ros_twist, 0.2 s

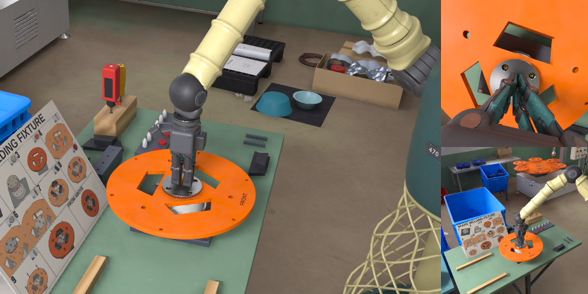R 785 -240 118, 0 0 -100, -63 -77 -1, 5. Base. Camera 1308 813 911, -44 -74 -51, -88 46 9

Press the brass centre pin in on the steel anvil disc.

twist: {linear: {x: 0.000, y: 0.000, z: 0.003}, angular: {x: 0.00, y: 0.00, z: 0.00}}
gripper: {position: 0.000}
cmd_vel: {linear: {x: 0.000, y: 0.000}, angular: {z: 0.00}}
